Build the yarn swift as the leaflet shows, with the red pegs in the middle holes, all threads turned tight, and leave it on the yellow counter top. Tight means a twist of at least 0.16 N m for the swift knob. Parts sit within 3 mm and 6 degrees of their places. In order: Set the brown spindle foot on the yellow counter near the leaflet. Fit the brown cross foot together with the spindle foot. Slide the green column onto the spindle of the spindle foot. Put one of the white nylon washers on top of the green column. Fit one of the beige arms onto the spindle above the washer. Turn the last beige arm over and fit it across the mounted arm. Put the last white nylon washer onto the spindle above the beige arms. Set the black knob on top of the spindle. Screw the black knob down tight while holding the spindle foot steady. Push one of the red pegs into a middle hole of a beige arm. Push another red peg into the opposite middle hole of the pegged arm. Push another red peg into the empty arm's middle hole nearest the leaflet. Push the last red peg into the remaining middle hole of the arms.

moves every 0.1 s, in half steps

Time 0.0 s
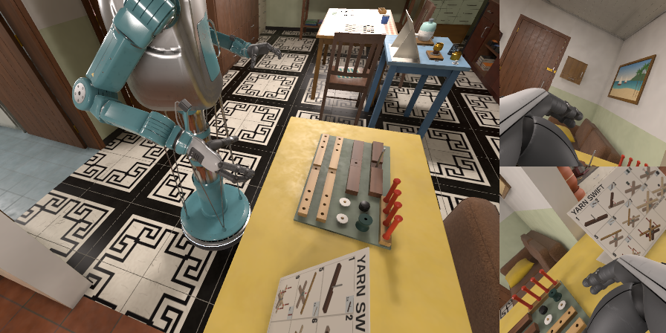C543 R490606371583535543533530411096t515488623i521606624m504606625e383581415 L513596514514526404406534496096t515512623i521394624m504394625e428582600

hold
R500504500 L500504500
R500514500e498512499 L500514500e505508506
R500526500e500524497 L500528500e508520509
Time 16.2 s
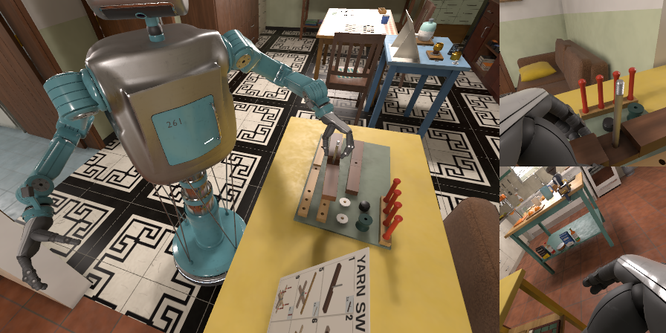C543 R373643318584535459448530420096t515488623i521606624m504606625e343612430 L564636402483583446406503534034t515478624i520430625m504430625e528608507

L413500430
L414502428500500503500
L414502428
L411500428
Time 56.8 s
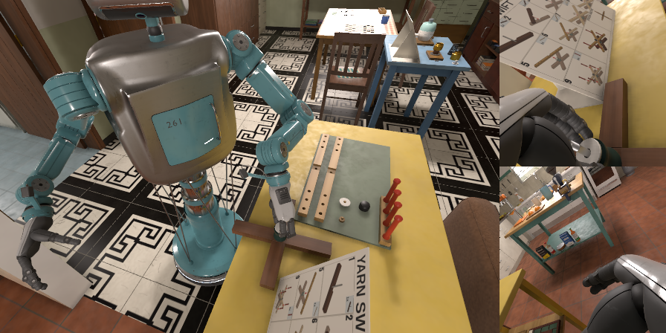C543 R373643318584535459448530420096t515488623i521606624m504606625e343612430 L515652345500600499467501594031t515477625i521432626m504430626e536619434

hold
hold
hold
hold
L500500500500498500500t500499500
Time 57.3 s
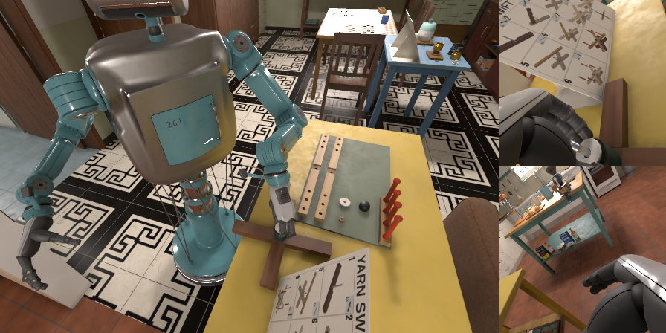C543 R373643318584535459448530420096t515488623i521606624m504606625e343612430 L515652345500600499467501594031t515477625i521432626m504430626e533622435

L500498500t500501500i500499500m500499500
L500494500t500502500i500498500m500498500
L500478500t500503500i500497500m500497500
L504458501t500504500i500494500m500496500
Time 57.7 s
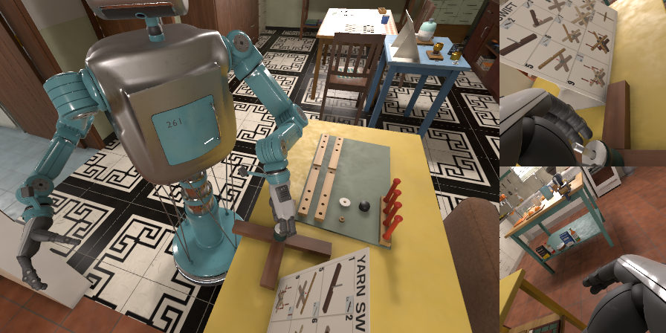C543 R373643318584535459448530420096t515488623i521606624m504606625e343612430 L515649345500600499466501594035t515479625i521429626m504428626e533621434

L524438505500490503500t500504500i500494500m500496500
L546426512500480507500
L564428525496472509500
L569440542494468511500
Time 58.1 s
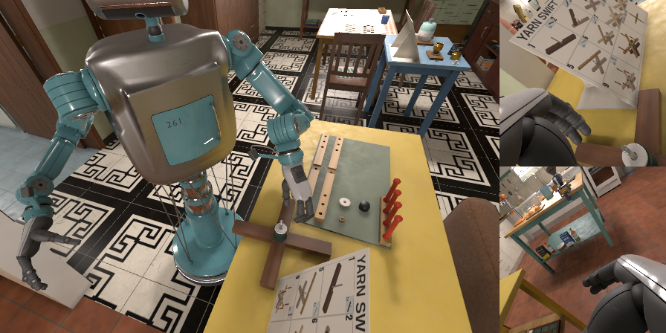C543 R373644318584535459448530420096t515488623i521606624m504606625e343612430 L525634348495600497452501588043t515482625i522424626m504425626e537617434

L570460560493466510500i500501500
L566478575488468509500
L564494585487468508500
L562502591485468506500t500499500
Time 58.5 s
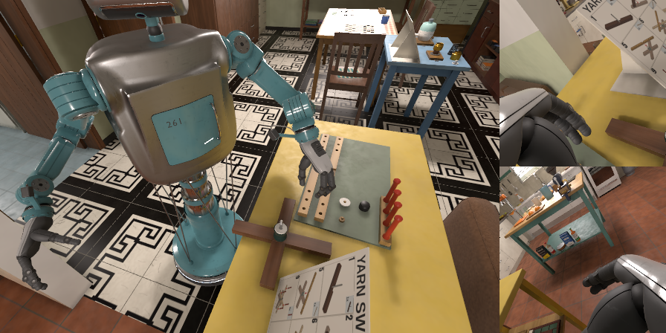C543 R373643318584535459449530420096t515488623i521606624m504606625e343612430 L539630364490599486432504574043t515482625i521425626m504425626e542617450

L559506592485470506500
L558506593484470508500
L558508593484470508500
L558508593487470508500
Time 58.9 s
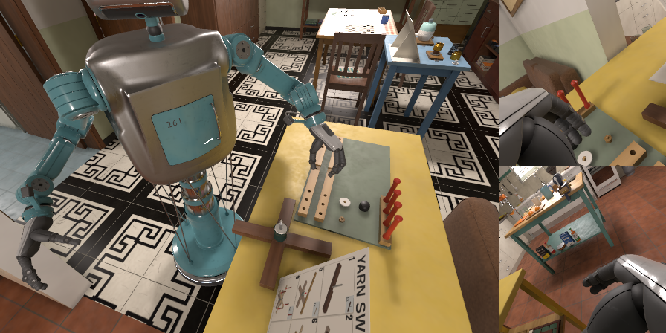C543 R373643318584535459449530420096t515488623i521606624m504606625e343612429 L552631383489595472418507556042t515482625i521425626m504425626e542616476

L559510592488470506500
L557516590488472506500
L556526589492478507500
L554536588498484506500
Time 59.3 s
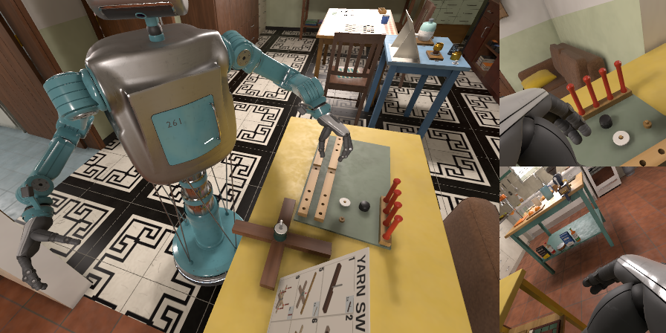C543 R373643318584535459449530420096t515488623i521606624m504606625e343612429 L564635402490592463409506540042t515482625i521425626m504425626e535609498

L548550583502490504500
L544560578508496503500
L542566571510500503500
L538564563512502501500
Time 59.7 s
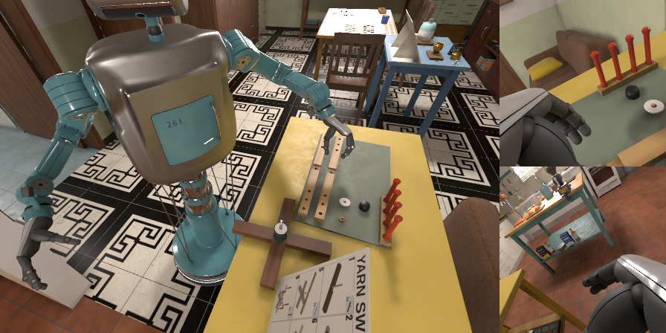C543 R373643318584535459448530420096t515488623i521606624m504606625e343612430 L573648418488594467408502538042t515481625i521425626m504425626e526607509

L528552549510504500500
L519534534507504500500
L510518517
hold
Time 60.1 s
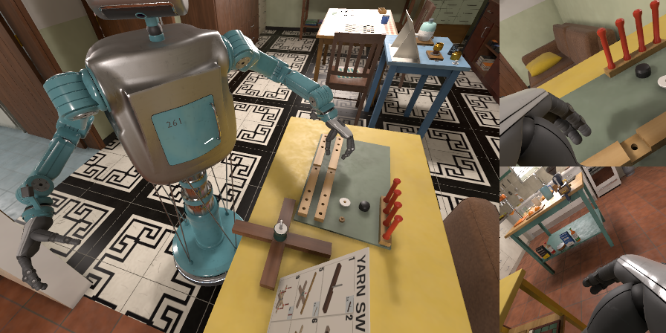C543 R373643318584535459448530420096t515488623i521606624m504606625e343612430 L577654424488595471408500540042t515481625i521425626m504425626e524606512

hold
hold
hold
L496512492
L492524484
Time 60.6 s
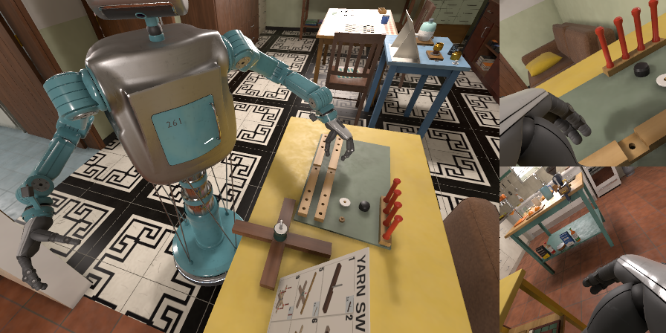C543 R373643318584535459448530420096t515488623i521606624m504606625e343612430 L576656423488595472408500540042t515481625i521425626m504425626e524606511

L490532480
L488536479
L492534484e501518486
L496528489e500512490
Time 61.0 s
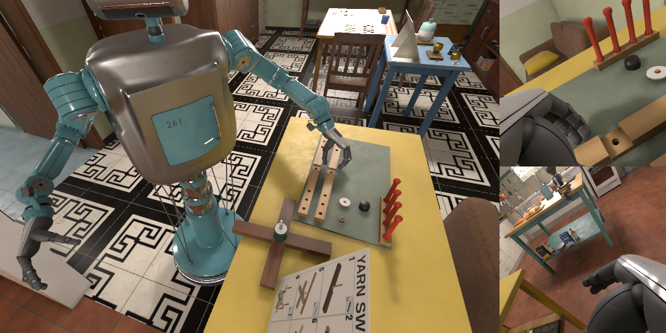C543 R373644318584535459448530420096t515488623i521606624m504606625e343612430 L574663419488595472408500540042t515481625i521425626m504425626e524611508

L499516494e499506494
hold
L497502500
hold
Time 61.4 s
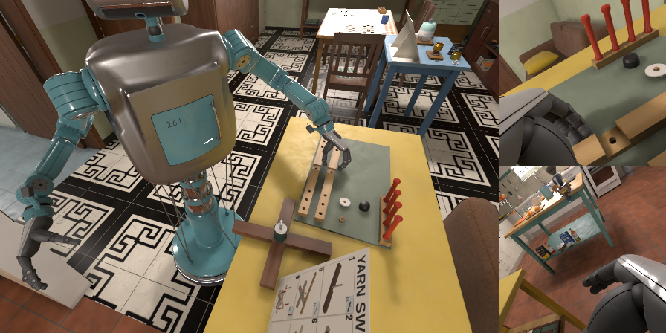C543 R373643318584535459448530420096t515488623i521606624m504606625e343612430 L574664419488595471408500540042t515481625i521425626m504425625e524612507

hold
L500502500498500503500t500494500i500507500m500505500
L502502501495498504500
Lt500494500i500507500m500506500
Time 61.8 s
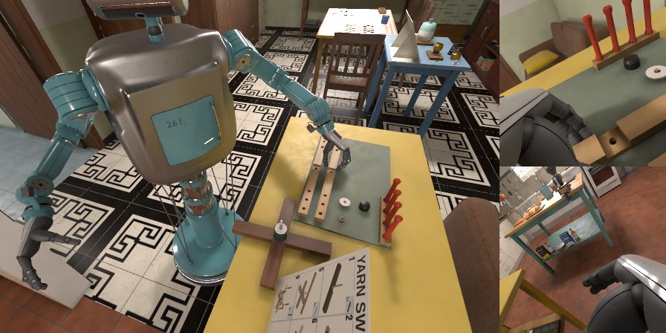C543 R373643318584535459448530420096t515488623i521606624m504606625e343612430 L574664419487594469408500539032t515477625i521431626m504428625e524611508

L499502502500500500500t500494500i500508500m500505500
Lt500495500i500507500m500505500
L498502499503500500500t500499499i500502499m500505500
Lm500505500
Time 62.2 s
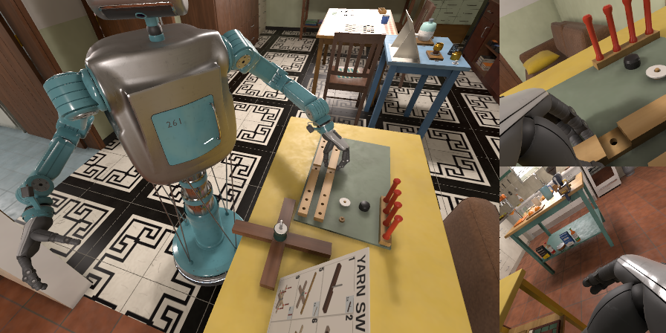C543 R373643318584535459448530420096t515488623i521606624m504606625e343612430 L574664419488595470408500539027t515476625i522434626m504433626e523612507

Lt500493498i499508498m500501499
L500502500503500500500t501482496i499514497m500503499
L500500500t503473492i499519494m500506497
L500492500t503470490i499521493m500508497
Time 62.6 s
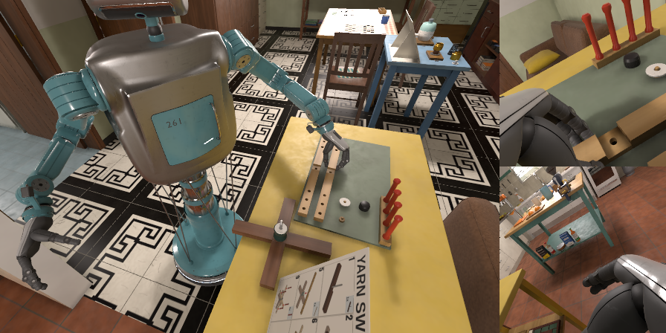C543 R373644318584535459448530420096t515488623i521606624m504606625e343612430 L574664419488595472408500539025t515474624i522435626m504434625e524612507

L500480500
L500458497
L495438494
L488416486
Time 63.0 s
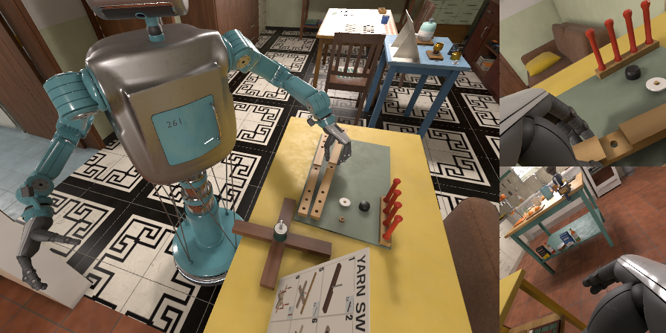C543 R373643318584535459448530420096t515488623i521606624m504606625e343612430 L573654418488595472408500539024t514474624i522435626m504434625e525609508

L482400477
L480394473e540466493
L478394473499500502500e545462486
L474396468e550458480
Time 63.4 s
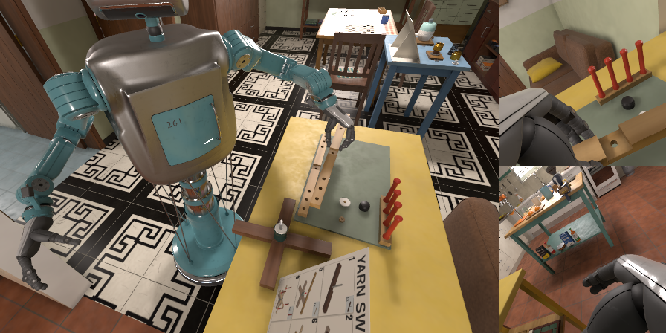C543 R373643318584535459448530420096t515488623i521606624m504606625e343612430 L569632413488595471408500539024t514474624i522435626m504434625e533603507

L469404462499498502500e558450473
L463424452e564438465
L458444446497498500500e563422462
L458460449e554424458
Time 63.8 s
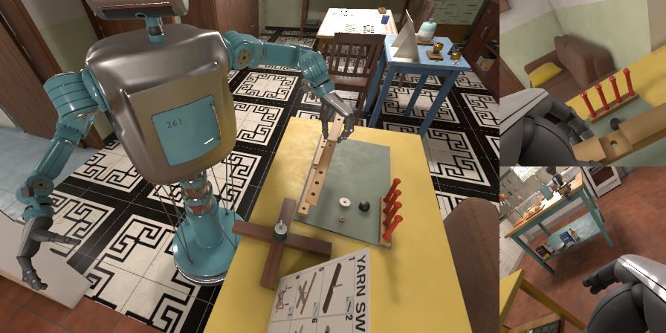C543 R373643318584535459448530420096t515488623i521606624m504606625e343612430 L561617402488595470407500538024t514474624i522435626m504434625e546589499

L464478458499498502500t505472490e536472455
L469490462e521526448
L467494460497500500500e513554440
L465494456497500500500e510562430
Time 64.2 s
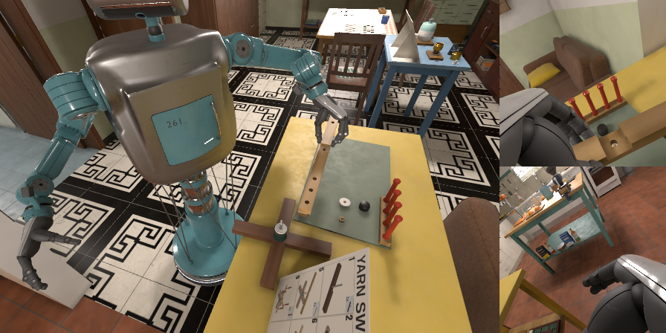C543 R373644318584535459448530420096t515488623i521606624m504606625e343612430 L553615394488595470407500537024t515474624i522435626m504434625e552590488

L453496440496498502500e507570400
L438498423
L429498414497498500500
L428500413e488538363
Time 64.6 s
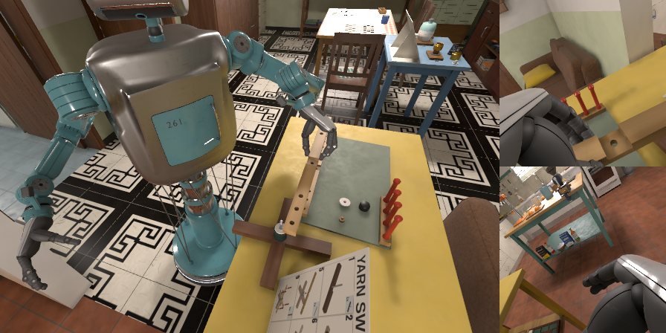C543 R373644318584535459448530420096t515488623i521606624m504606625e343612430 L540615378488594468406500535024t515474624i522435626m504434625e552605464

L429508414497498500500e480524377
L431520418497496500500e469522392
L436540425e461528416
L442558431496498502500e457534440
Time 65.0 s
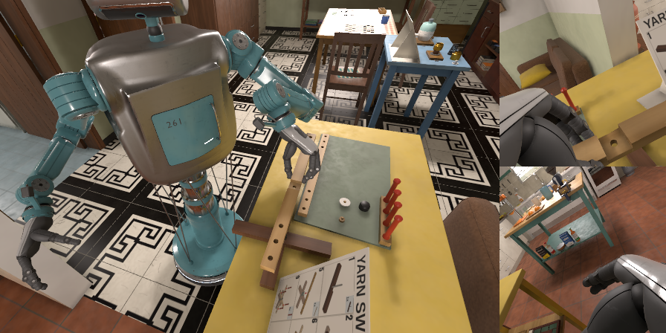C543 R373644318584535459448530420096t515488623i521606624m504606625e343612430 L526621361489594467406500533024t515474624i522435626m504434625e546610440

L450574443e459536464
L462580454e463534482
L476568472e474526498
L490550487e485518506
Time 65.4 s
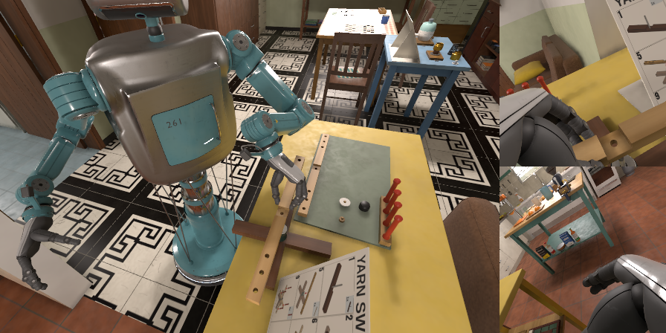C543 R373643318584535459448530420096t515488623i521606624m504606625e343612430 L519636353488593466406500533024t515474624i522435626m504434625e538617435

L497528498e494510508
hold
hold
hold
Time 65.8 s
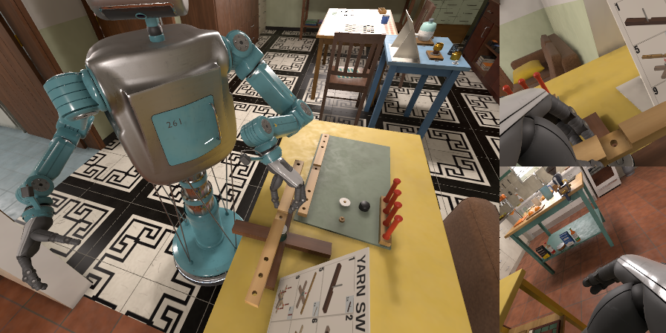C543 R373643318584535459448530420096t515488623i521606624m504606625e343612430 L519638353488593465406500533024t515474624i522435626m504434625e537618436

L503502500500494500500t505472490i498521492
L503504500501490498500
L501502498501492498500
L498500499
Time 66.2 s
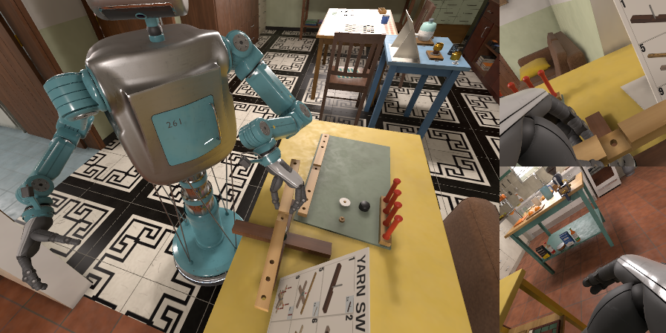C543 R373644318584535459448530420096t515488623i521606624m504606625e343612430 L519639352490593466404501528024t515474624i521435626m504434625e536619435

hold
hold
hold
L500502500
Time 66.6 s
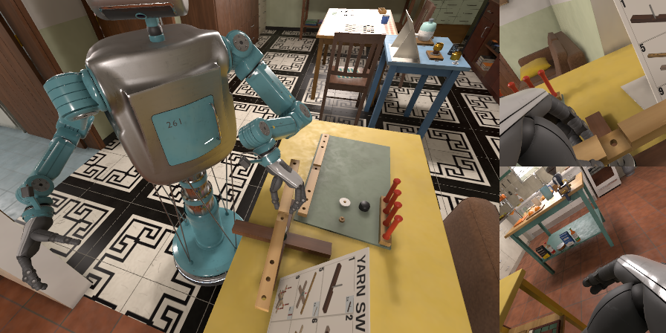C543 R373643318584535459448530420096t515488623i521606624m504606625e343612430 L519639352490593466404501528024t515474624i521435626m504434625e536619435

L497506500
L499510502
L500514500
L502516501497504500500
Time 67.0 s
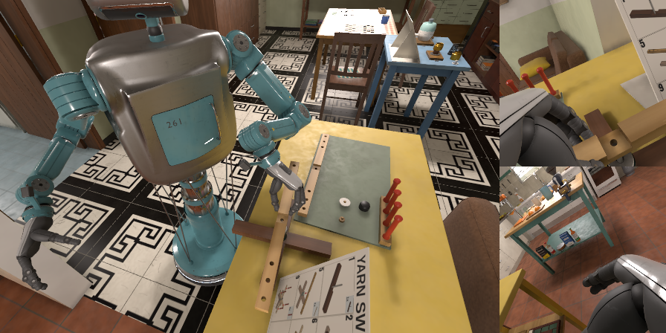C543 R373643318584535459448530420096t515488623i521606624m504606625e343612430 L519641352490593465404501528024t515474624i521435626m504434625e536620435

L500514500496508499500
L500514500
L502514501
L500508500
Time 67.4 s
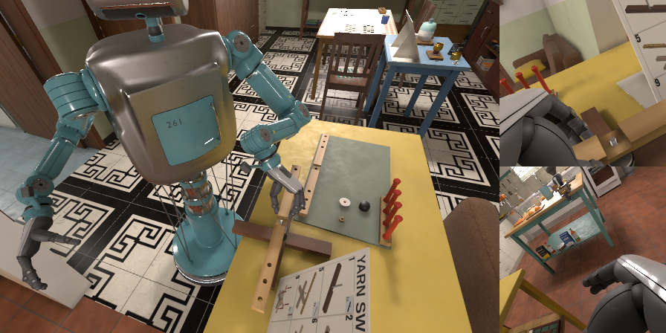C543 R373644318584535459448530420096t515488623i521606624m504606625e343612430 L519644352490593464405501531024t515474624i521435626m504434625e536620438

L500502500
hold
hold
L500508500
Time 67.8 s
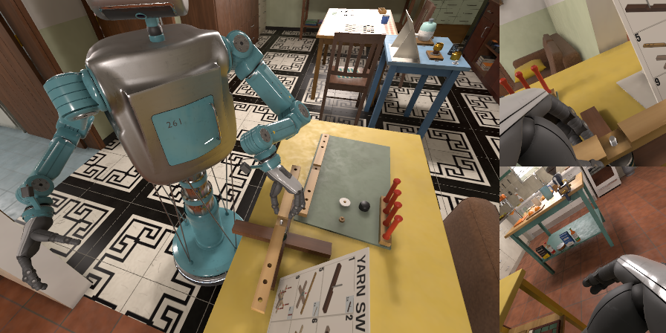C543 R373643318584535459448530420096t515488623i521606624m504606625e343612430 L519645352490593464405501531024t515474624i521435626m504434625e536621438

L500518500497500500500
L502522501
L502520501497500500500
L500514500
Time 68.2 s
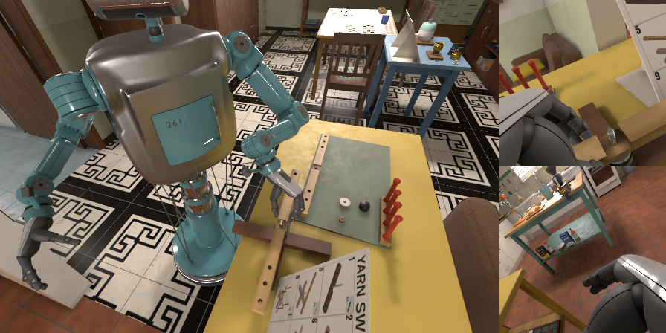C543 R373643318584535459448530420096t515488623i521606624m504606625e343612430 L519649352489592463405502531024t515474624i521435626m504434625e535622441

hold
hold
hold
hold
Le480520507
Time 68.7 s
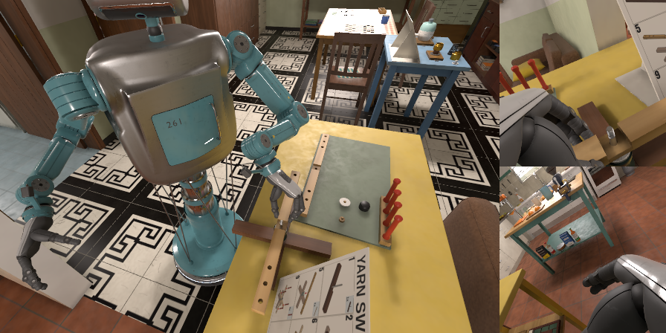C543 R373643318584535459448530420096t515488623i521606624m504606625e343612430 L519649352489592463405502531024t515474624i521435626m504434625e535622441

Lt503472491e458538513
Le448542513
Le447538510
Le462526507
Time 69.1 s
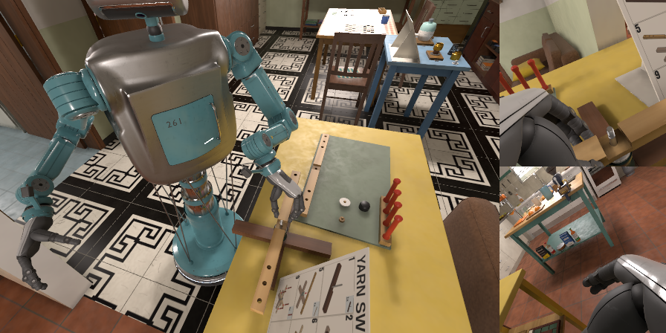C543 R373643318584535459448530420096t515488623i521606624m504606625e343612430 L519649352489592463405502531024t515474625i521435626m504434625e525630443

hold
hold
Lt503477493i499517494m500506498
Lt501491498i500507498m500502499
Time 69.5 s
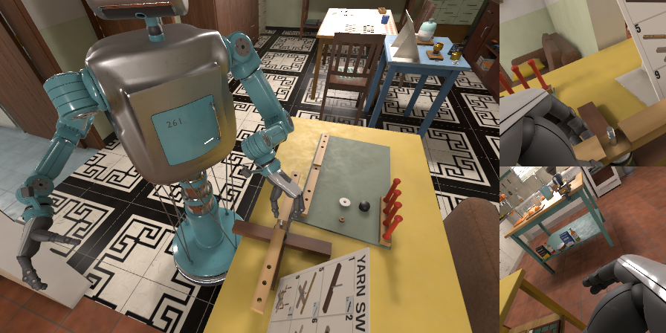C543 R373643318584535459448530420096t515488623i521606624m504606625e343612430 L519649352489592463405502531024t515474625i521435626m504434625e523631443

L500498500501500498500t500501500i500499500m500499500
L500494503t500501500i500499500m500499500
L504480511t500501500i500498500m500498500
L512466521499500502500t500502500i500498500m500498500
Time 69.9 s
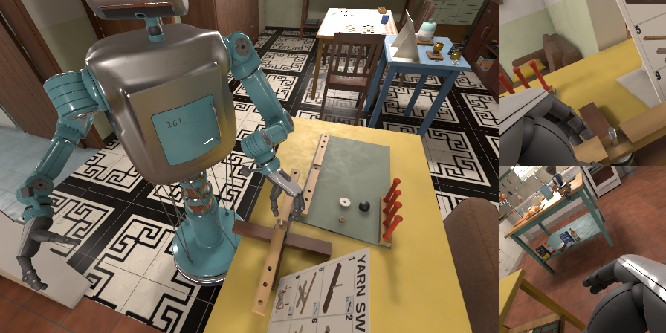C543 R373644318584535459448530420096t515488623i521606624m504606625e343612430 L519648353490592463405502531029t515476625i521433626m504432625e524631443

L536456532t500504500i500495500m500495500
L559454542502502501500t500508499i500489499m500490500
L574460551503504500500t500510499i500488499m500488500
L580470560t500507500i500492499m500492500e552468567
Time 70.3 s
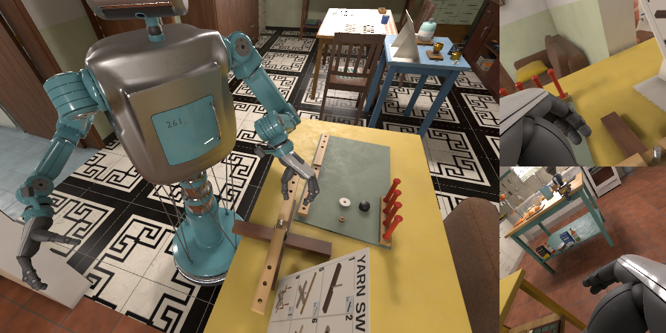C543 R373643318584535459449530420096t515488623i521606624m504606625e343612430 L530638362489592464405501533045t515483624i521423626m504423625e531627451

L577482570503502500500m500497500e548464583
L570490580506502499500
L564496588506504499500t501500500
L559500592
